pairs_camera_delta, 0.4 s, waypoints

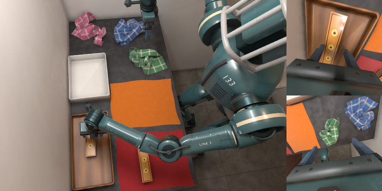R 12 -323 1048, -6 42 91, -15 -90 40, 110. L -232 179 1021, -23 44 87, 96 -4 27, 64. Camera 1063, 6 -42 -91

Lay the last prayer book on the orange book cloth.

R: position x=+0 y=+0 z=+0 | L: position x=-7 y=+2 z=+2 rotation rx=+0.1 ry=+1.7 rz=-0.4
